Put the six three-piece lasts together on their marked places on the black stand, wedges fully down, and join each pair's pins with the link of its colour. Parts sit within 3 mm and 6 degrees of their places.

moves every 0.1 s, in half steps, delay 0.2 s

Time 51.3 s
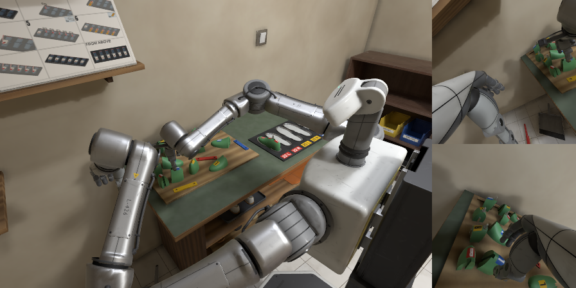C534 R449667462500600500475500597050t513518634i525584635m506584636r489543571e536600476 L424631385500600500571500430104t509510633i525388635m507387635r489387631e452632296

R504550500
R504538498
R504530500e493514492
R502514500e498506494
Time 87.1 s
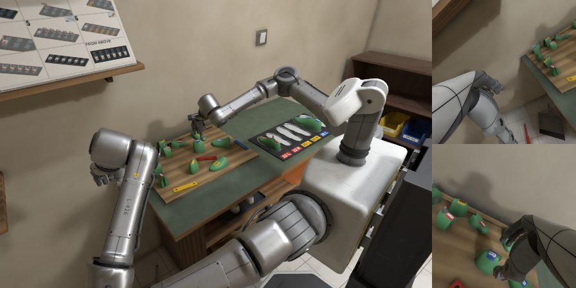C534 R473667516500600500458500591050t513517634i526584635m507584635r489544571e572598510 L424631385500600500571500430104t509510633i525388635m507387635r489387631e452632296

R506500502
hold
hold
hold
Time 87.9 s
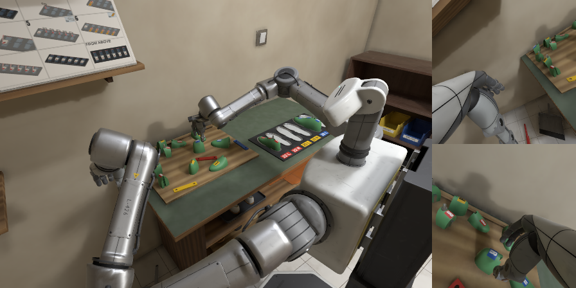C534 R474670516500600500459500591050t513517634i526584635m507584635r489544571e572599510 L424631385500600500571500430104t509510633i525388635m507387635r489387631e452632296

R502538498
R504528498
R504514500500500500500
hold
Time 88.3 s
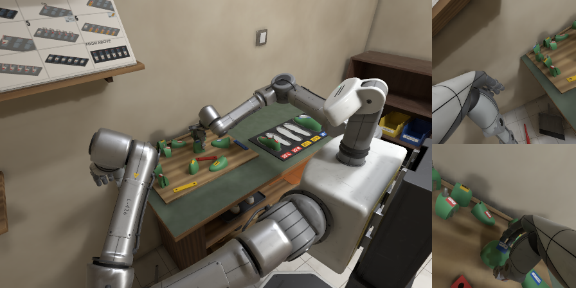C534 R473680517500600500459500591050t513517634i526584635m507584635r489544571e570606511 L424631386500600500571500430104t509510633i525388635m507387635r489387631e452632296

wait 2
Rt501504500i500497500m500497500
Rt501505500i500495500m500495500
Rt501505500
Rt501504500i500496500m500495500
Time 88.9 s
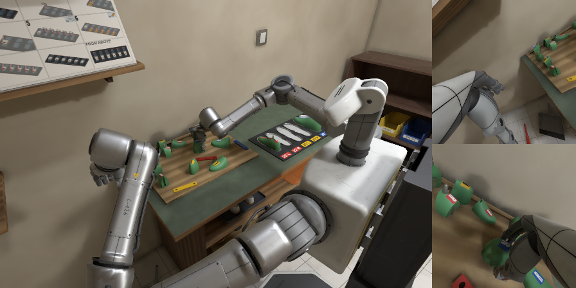C534 R474682517500600500459500591047t513519634i526582635m507583635r489544571e570608511 L424631385500600500571500430104t509510633i525388635m507387635r489387631e452632296

Rt501504500i500496500m500495500
Rt500499500i500496500m500498500
Ri500496500m500501500
Rt500505499i500499500m500497499
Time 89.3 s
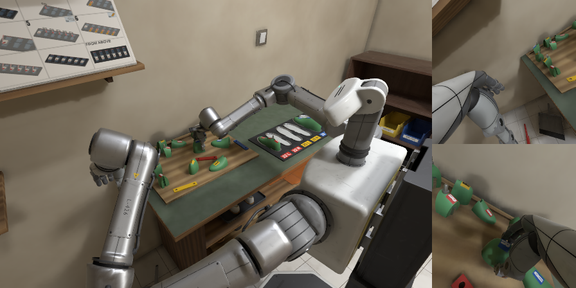C534 R474682517500600500459500591039t514522634i526577635m507578636r489544571e570608511 L424631385500600500571500430104t509510633i525388635m507387635r489387631e452632296

Rt501517497i499496499m500492498r500500498
Rt502521495i499493498m500490497r500500497
R502488500t501519496r500500497e496490496
R502468500t501518496i499492498m500490497r500500497
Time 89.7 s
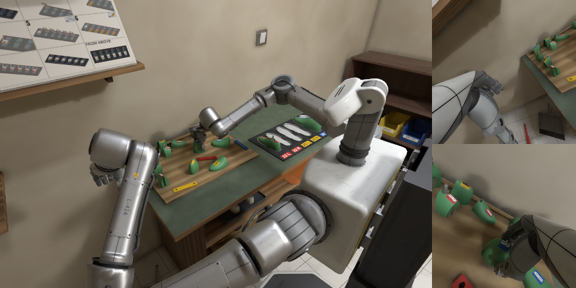C534 R474682517500600500459500591037t514523634i526576635m507577635r489544570e570608511 L424631385500600500571500430104t509510633i525388635m507387635r489387631e452632296

R516438505500496500500t501519496i499491498m500489497r500500497
R543408513500488500500t501520495r500500497
R576400527500478500500t502523494i499489498m499488496r500500497e594438529
R607412539500470500500t502525493i498488497m499487495r500501497e629444535
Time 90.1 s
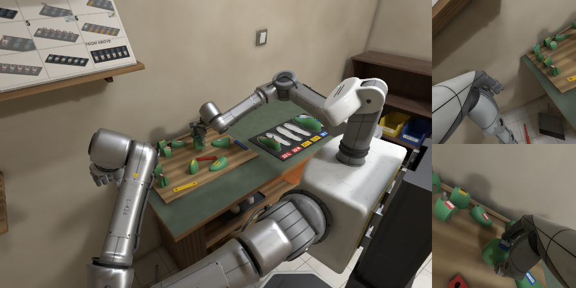C534 R475674517501600500457500590036t514524634i526576635m507577635r489544566e572604511 L424631385500600500571500429104t509510633i525388635m507387635r489387631e452632296

R627440545498464500500t502525493r500501497e653460533
R638460548498460500500t502525493m500487496
R644474550498458500500t502525493r500501498
R646484550498458498500t502525493
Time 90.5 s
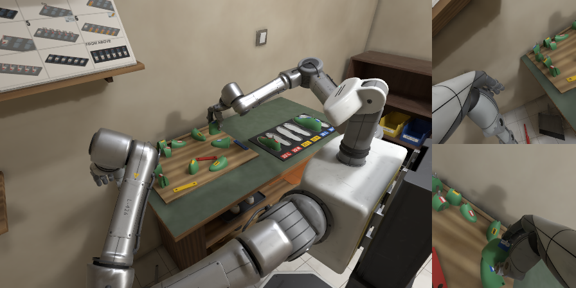C534 R497658525500600501438499579035t514524634i525575635m506577635r489545562e597592518 L424631386500600500571500429104t509510633i525388635m507387635r489387631e452632296

R644490550498458498500t502525493r500501499e659494483
R644496550498458500500t502525493r500501499e648492470
R646496550498458500500t502525493
R646498550498458500500t502525493
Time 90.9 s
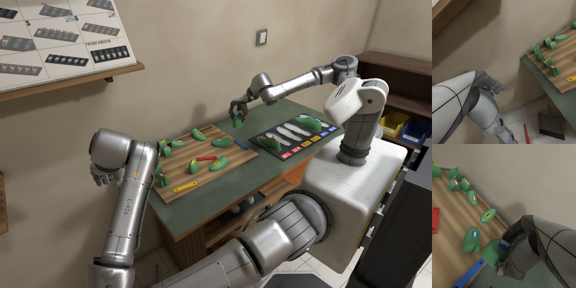C534 R526655535500600501418500557035t514524634i525575635m507577635r489546561e632591518 L424631386500600500571500430104t509510633i525388635m507387635r489387631e452632296

R644498552498458500500t502525493
R646498554500458498500t502525493
R646498552500458498500t502525493
R644498550498458498500t502525493
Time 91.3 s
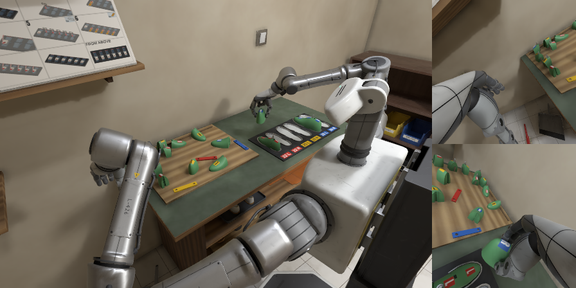C534 R556655546500600500404499530035t514524634i525575635m507577635r489546560e659590509 L424630386500600500571500430104t509510633i525388635m507387635r489387631e452632296

R642498548498458500500t502525493
R642496548498458500500t502525493
R642496548500458498500t502525493
R644500550500458498500t501525493
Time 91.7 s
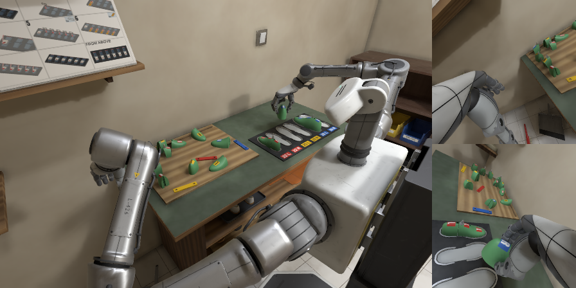C534 R586655556499600501400499500035t514524634i525575635m507577635r489546560e673591500 L424630386500600500571500430104t509510633i525388635m507387635r489387631e452632296

R642506550498458498500t501525493
R642512550498458498500t501525493e468508528
R640522548498458498500t501525493i499489497e453514539
R640532548500458498500t501525493e439526550
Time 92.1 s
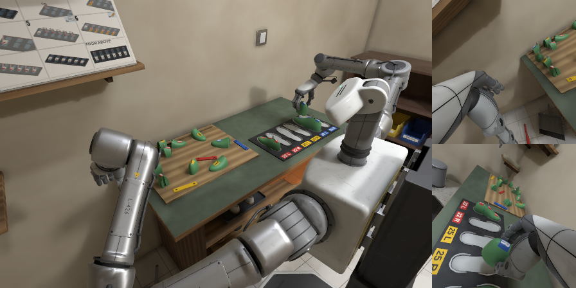C534 R615656567499600500404499471035t514524634i525575635m507577635r489546560e674592499 L424630386500600500571500430104t509510633i525388635m507387635r489387631e452632296

R627554543500462496500t501525493e426546559
R605576537500470496500t501525493e416566562
R572582523500478496500t501525493
R539568509t501525493
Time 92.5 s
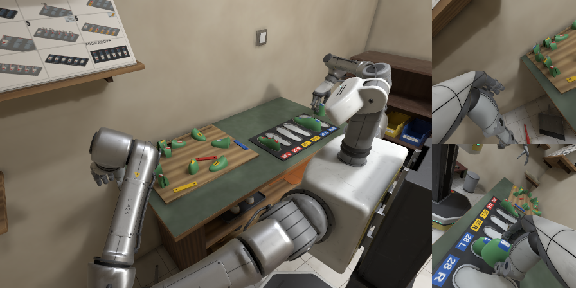C534 R642665576498600500416498445035t514524634i526575635m507577635r489546560e664597508 L424630386500600500571500430104t509510633i525388635m507387635r489387631e452632296

R516544501t501525493
R506518498502498496500t501525493
Rt501525493
Rt501525493
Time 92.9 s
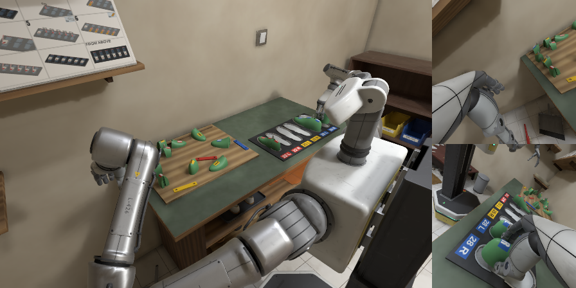C534 R649678579499600500420499440035t514524634i526575635m507577635r489546560e654609516 L424630386500600500571500429104t509510633i525388635m507387635r489387631e452632296

Rt501525493
Rt501525493
R500496496t501525493
R498494494t501525493
Rt501525493
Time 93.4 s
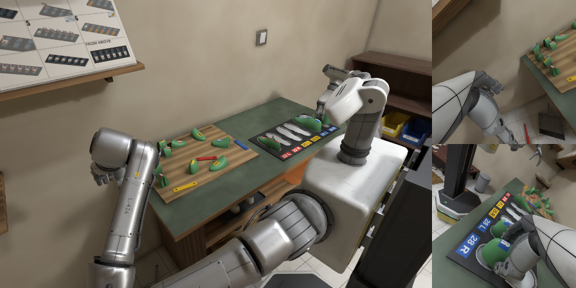C534 R649678579500600500421500439035t514524634i526575635m507577635r489546560e654609516 L424630386500600500571500430104t509510633i525388635m507387635r489387631e452632296

Rt501525493
Rt501525493
Rt501525493
Rt501525493
R500506496500500502500t501525493
R500516498t501525493e496524506
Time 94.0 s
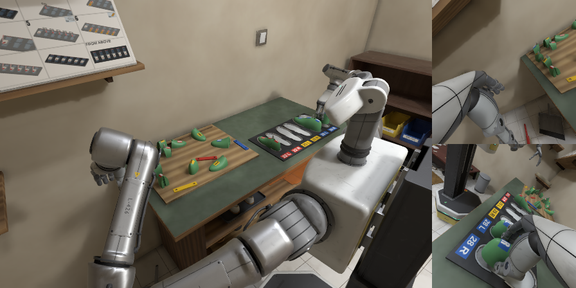C534 R649677579500600500421500439035t514524634i526575635m507577635r489546560e655608515 L424630386500600500571500430104t509510633i525388635m507387635r489387631e452632296

R500520498498500502500t501525493
R500516498t501525493
R500510498t501525493
R500506496t501525493
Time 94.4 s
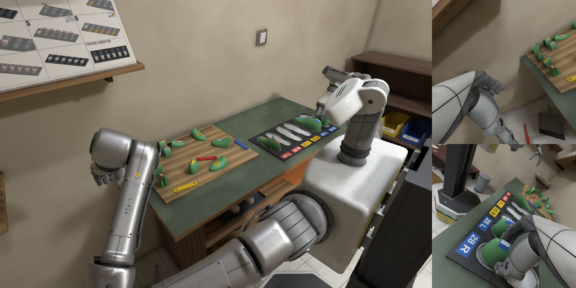C534 R649681579499600499421499439035t514524634i526575635m507577635r489546560e654612516 L424630386500600500571500430104t509510633i525388635m507387635r489387631e452632296

Rt501525493
Rt501525493
Rt501525493
Rt501525493
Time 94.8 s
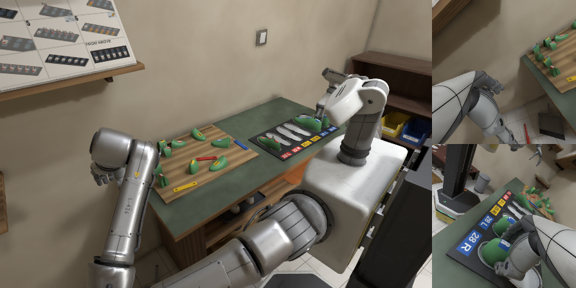C534 R649683579499600499421499439035t514524634i526575635m507577635r489546560e653613516 L424630386500600500571500430104t509510633i525388635m507387635r489387631e452632296

Rt501521495i499490498m499488496
R500500496t500509498i500496499m500495498
Rt500499500i500501500m501500500
Rm500501500
R500496498i500501500m500501500
R500480498t500500499i500501500m500501500
R500458496t500499500i500502500m500502500
R487424487t499495500i500505500m500505500r500499502
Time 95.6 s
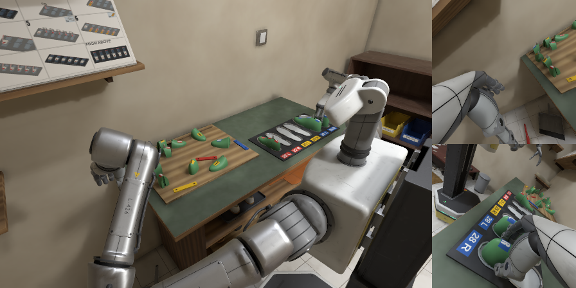C534 R649683579499600499421499439039t514522634i526577635m507579635r489546560e653613516 L424630386500600500571500430104t509510633i525388635m507387635r489387631e452632296

R468398476t499496500i500505500r500499506
R433402457502498500500r500499507
R399424437r500499506
R376450425r500499505
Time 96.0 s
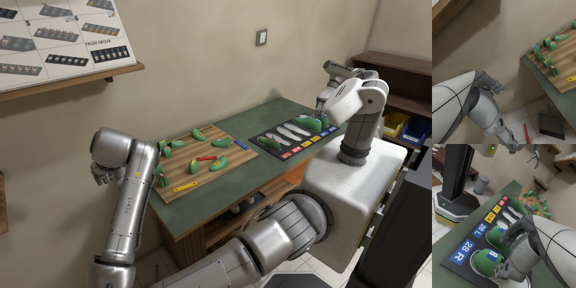C534 R646669577499600499421499439047t513519634i526581635m507583635r489545562e660604512 L424630386500600500571500430104t509510633i525388635m507387635r489387631e452632296

R368466421498498502500t500500501r500499504
R366480419
R366488417498498502500
R368494417498498502500e490490505
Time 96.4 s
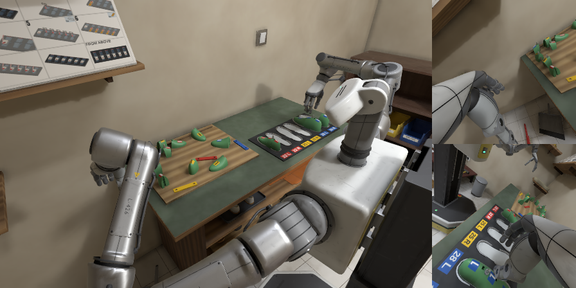C534 R623658563501600500422501438049t513518634i526583635m507584635r489544570e671595503 L424630386500600500571500430104t509510633i525388635m507387635r489387631e452632296

R368496417498498504500e477494516
R366498417498498504500e467496520
R366500417e458500527
R366500419500498502500e446502534
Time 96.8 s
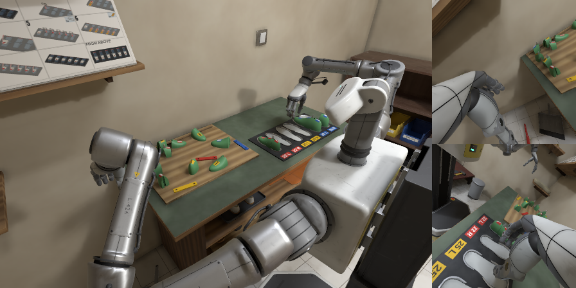C534 R595656546501600500423501437049t513518634i526583635m507584635r489544571e670592503 L424630386500600500571500430104t509510633i525388635m507387635r489387631e452632296

R364500419500496502500e433502539
R364500417e423502540
R366500417e414500538
R366500419498498504500e404500537
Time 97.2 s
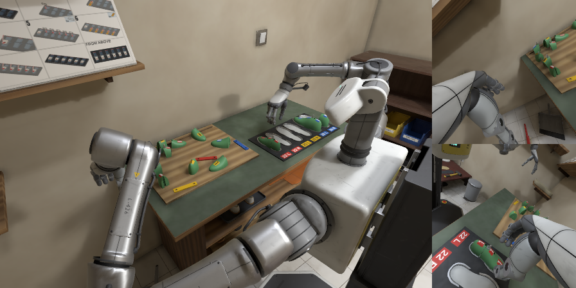C534 R567656530501600500424501435049t513518634i526583635m507584635r489544571e659592509 L424630386500600500571500430104t509510633i525388635m507387635r489387631e452632296

R366500419e392500534
R366500419500498502500e382500528
R366500417500498502500e373498521
R366500417500498502500e369498513
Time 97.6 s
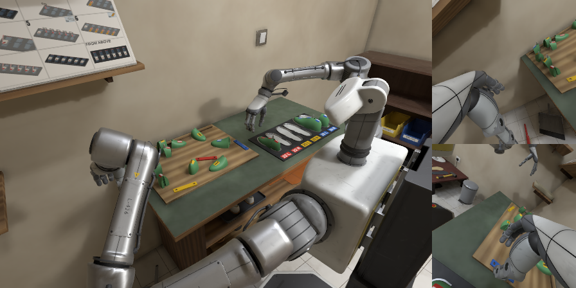C534 R539656513500600500425500434049t513518634i526583635m507584635r489544571e640592517 L424630386500600500571500430104t509510633i525388635m507387635r489387631e452632296

R366500419500498504500e364500504
R366498419500498504500e361502494
R366500419e358502482
R366500419500498502500e354502470
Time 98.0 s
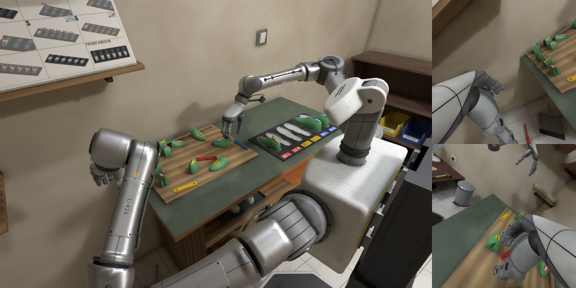C534 R512656497501600500426501433049t513518634i526583635m507584635r489544571e614591519 L424631386500600500571500430104t509510633i525388635m507387635r489387631e452632296

R366502419e357508460
R366502419500498504500e358514450
R366506419500498504500e361522440
R366512419e360526426
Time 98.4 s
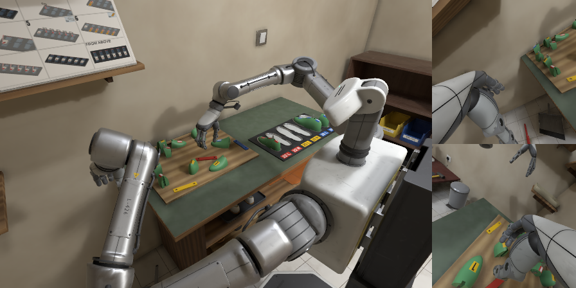C534 R484656480501600500427501432049t513518634i526583635m507584635r489544571e585590514 L424631385500600500571500430104t509510633i525388635m507387635r489387631e452632296

R368518421500498502500e364538413
R372532423e371552405
R383546428502498504500e385562400
R418554450e414558420
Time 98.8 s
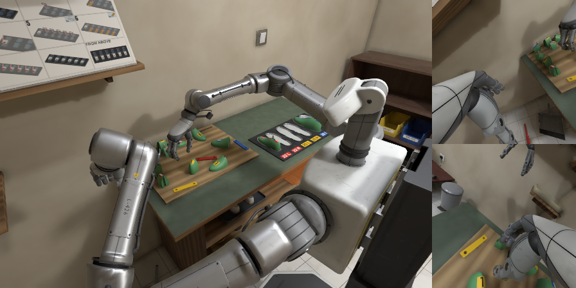C534 R456658464501600499428501430049t513518634i526583635m507584635r489544571e557595499 L424631385500600500571500430104t509510633i525388635m507387635r489387631e452632296

R458550473e450544451
R485532491
R498514498
R502504500500500502500
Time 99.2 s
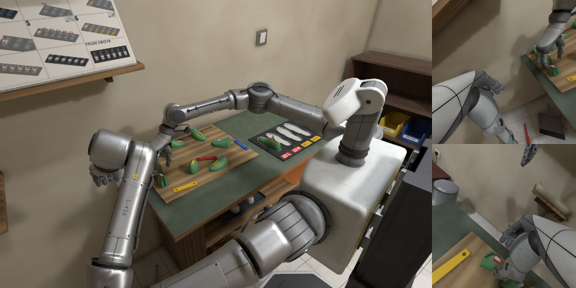C534 R438668453501600500429501429049t513518634i526583635m507584635r489544571e540605484 L424631385500600500571500430104t509510633i525388635m507387635r489387631e452631296

hold
Rt500502500i499499500m500499500
R504516500t500501500i499500500
R504538502t501507499i499497500m499497499
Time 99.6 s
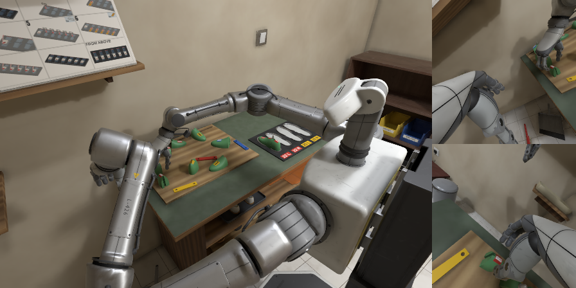C534 R437670453500600500429500429049t513518634i526583635m507584635r489544571e539606483 L424631385500600500571500430104t509510633i525388635m507387635r489387631e452631296

R504550502t500501500i501500500m500499500
R502548500t500502500i501500500m500499500
R504538498t500509498i500495499m500495499r500500499
R504528498t500501500i500498500m500498500r500499500
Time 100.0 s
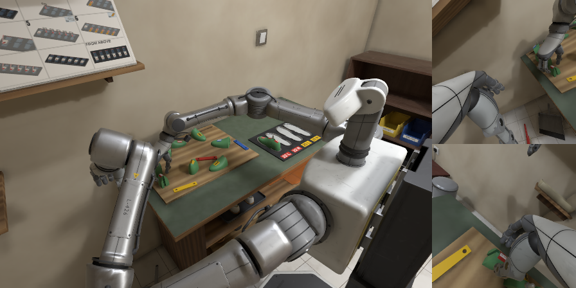C534 R437676453500600500429500430042t514522634i525581635m507582635r489544571e539611483 L424631385500600500571500430104t509510633i525388635m507387635r489387631e452632296

R504514500t500498500
Rr500500501
hold
hold
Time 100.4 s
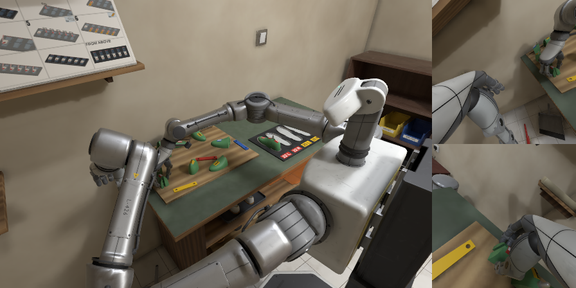C534 R437683453500600500429500429039t514524634i526579635m507579635r489543571e538615483 L424631385500600500571500430104t509510633i525388635m507387635r489387631e452632296

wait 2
R506496502
hold
R506498502
R504498500
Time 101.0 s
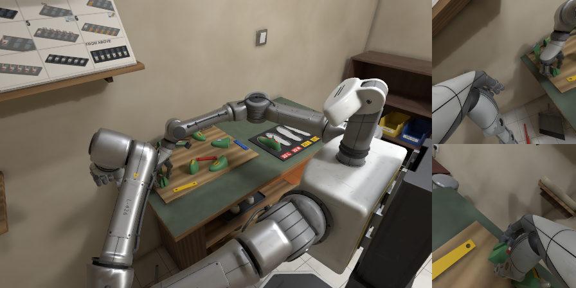C534 R437683453500600500429500429042t514522634i526579635m507580635r489544571e539615483 L424631385500600500571500430104t509510633i525388635m507387635r489387631e452631296

hold
Rt500501500m500499500
Rt501505500i500496500m500496500
Rm500495500
Rt501504500i500496500m500495500
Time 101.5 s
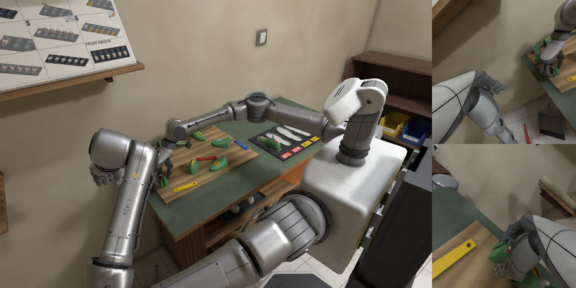C534 R438683453500600500429500429041t514522634i526579635m507579635r489544571e539615484 L424631385500600500571500430104t509510633i525388635m507387635r489387631e452631296

Rt501504500i500496500m500495500
Ri500496500m500495500
Rt500501500i500499500m500499500
Rt501511497i499496499m500496498r500500498
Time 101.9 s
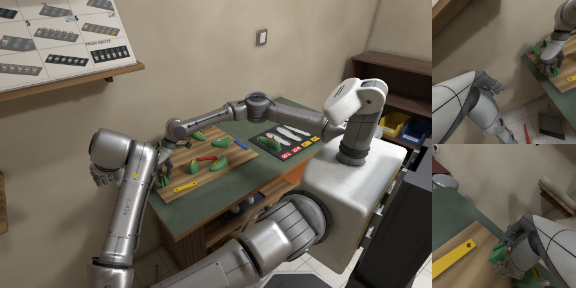C534 R438683453500600500429500429031t515527634i526575635m507573635r489544571e539615484 L424631385500600500571500430104t509510633i525388635m507387635r489387631e452632296

Rt502521494i498491497m499492496r500500497
Rt502525492i498488496m499489495r500500497
Rt502523493i499488497r500500497
R504480500t502524493i499487497m500488496r500500497e496492494
R506458502t502524493r500500497e500478498
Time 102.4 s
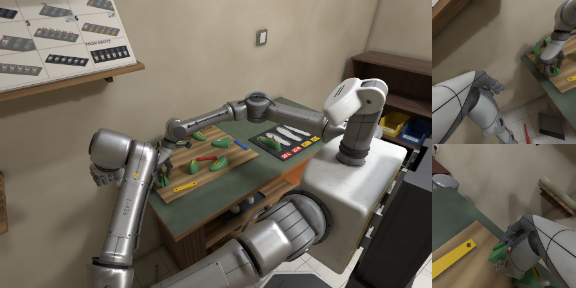C534 R438683453500600500429500429028t515529634i525574635m506572635r489544569e539615484 L424631385500600500571500430104t509510633i525388635m507387635r489387631e452632296

R519426515500506500500t502524493i498488497r500500497e515450515
R538400533500514500500t502524492r500501497e543428539
R566398561500526500500t502524493r500501497e573412563
R590420582500538500500t502524493r500501497e597406571
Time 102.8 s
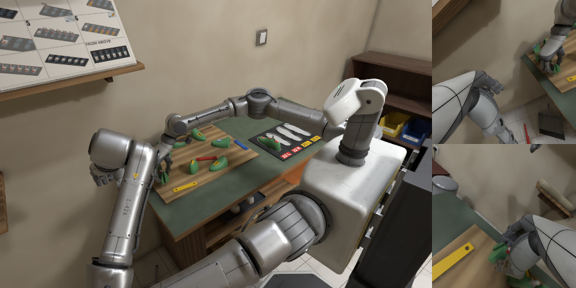C534 R439675454500600500428500430027t515529634i526573635m507572635r489544565e541609485 L424631385500600500571500430104t509510633i525388635m507387635r489387631e452631296

R607446595498548500500t501524493e615398564
R613466596498554500500t501524492r500501498e618396546
R619480596500560498500t501524492e612392522
R621488592500566498500t501524492r499502499e602398503
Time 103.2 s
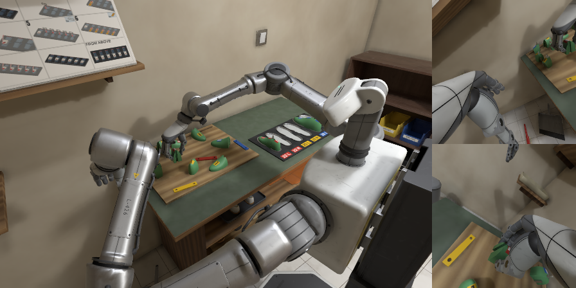C534 R455659469499600501413500451027t515529634i525573635m507572635r489545561e561588499 L424631386500600500571500429104t509510633i525388635m507387635r489387631e452632296

R622494584498570498500t501524492e610446520
R622498576498570498500t501524493e615496542
R624502575500574498500t501524493e614518546
R625502573500578500500t501524493e607516535
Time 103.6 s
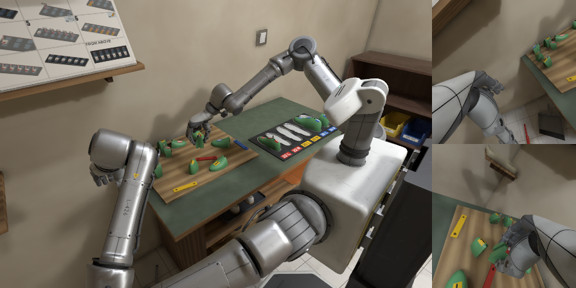C534 R479656488500600500400500495027t515529634i525573635m507572635r489547560e585568503 L424631385500600500571500430104t509510633i525388635m507387635r489387631e452632296

R627500565500582500500t501524492e598510521
R626498559500582498500t501524492e583502508
R626498557500584496500t501524492m499489496e572498501
R624498555500584496500t501524492e562496498
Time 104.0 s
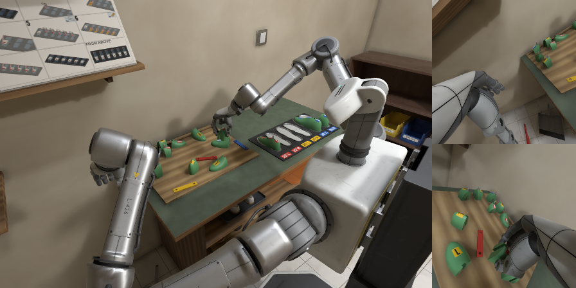C534 R505656503499600500412499548027t515529634i525573635m507572635r488547560e609571511 L424630386500600500571500429104t509510633i525388635m507387635r489387631e452632296

R624502549502582496500t501524492e552496494
R622504546502582496500t500524492e544496495
R621506544502584496500t500523492e536498493
R617508542500584496500t500523492e528498494
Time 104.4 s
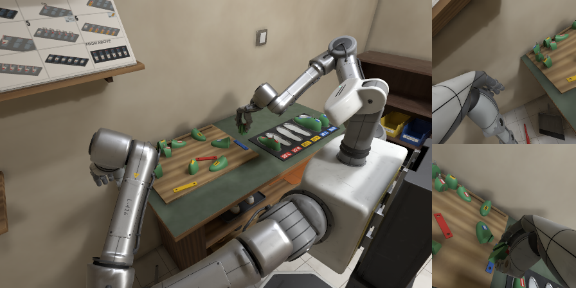C534 R531656514498600499453500588027t515529634i525574635m506572635r488547560e625571511 L424631386500600500571500430104t509510633i525388635m507387635r489387631e452632296

R617514540500584496500t500523493e526502496
R615518536500584496500t500524493e526518504
R615528534500584494500t500524493i499488497e527530510
R613536534500582494500t500524492
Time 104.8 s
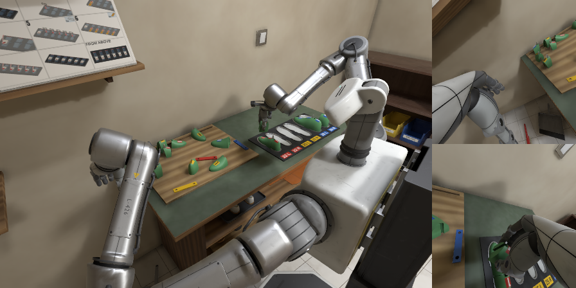C534 R555658522498600500511501599027t515529634i525574635m506572635r488547560e635571509 L424630386500600500571500430104t509510633i525388635m507387635r489387631e452632296

R600550529500576494500t500524492
R586568524500566496500t500524492
R559570516500548496500t499524492m500489496
R535558510500526496500t499523492e489534517
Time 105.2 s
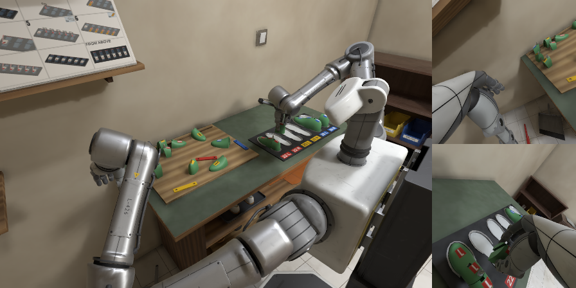C534 R577666529498600500563501577027t515529634i526574635m506572635r488547560e642578511 L424630386500600500571500430104t509510633i525388635m507387635r489387631e452632296

R514536503500510498500t499523493e491528513
R506516500t499523493e494514506
Rt499523493e494504502
Rt499524492
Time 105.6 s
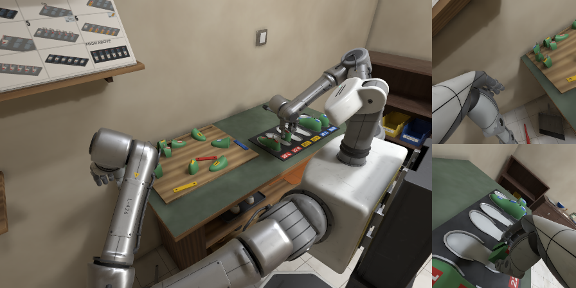C534 R585678531500600500579500561027t515529634i526574635m507572635r488547560e642584513 L424631386500600500571500430104t509510633i525388635m507387635r489387631e452632296

Rt499524492
Rt499524492
R500498500t499524493
R500500500t499524493
Rt499524492
